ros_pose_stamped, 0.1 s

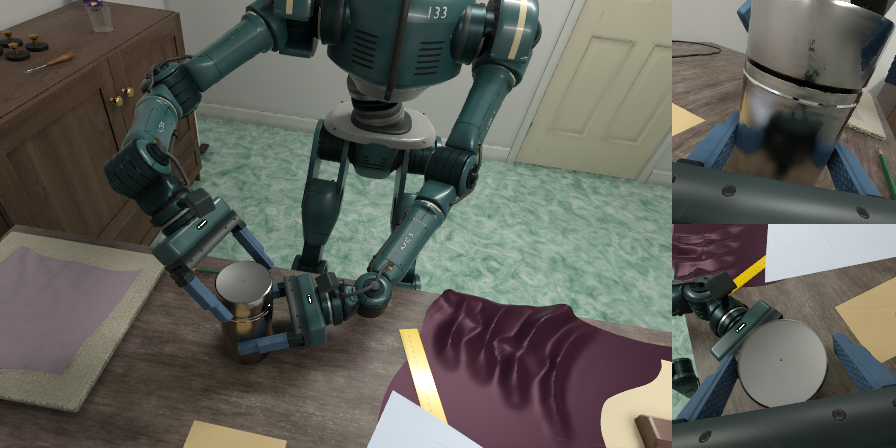R 613 -169 150, 20 69 -70, 96 -29 0, 95. L 614 -176 62, 37 -92 -10, -93 -37 0, 79. Camera 977 -31 613, -75 -4 -66, -13 99 9
right_pose: {position: {x: 0.6135, y: -0.1689, z: 0.1497}, orientation: {x: -0.739, y: -0.550, z: -0.312, w: 0.234}}
right_gripper: {position: 0.0954}
left_pose: {position: {x: 0.6139, y: -0.1759, z: 0.0618}, orientation: {x: 0.616, y: -0.414, z: 0.555, w: 0.376}}
left_gripper: {position: 0.0788}

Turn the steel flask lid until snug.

right_pose: {position: {x: 0.6121, y: -0.1683, z: 0.1507}, orientation: {x: -0.680, y: -0.618, z: -0.294, w: 0.262}}
right_gripper: {position: 0.0624}
left_pose: {position: {x: 0.6140, y: -0.1759, z: 0.0618}, orientation: {x: 0.617, y: -0.414, z: 0.554, w: 0.376}}
left_gripper: {position: 0.0689}
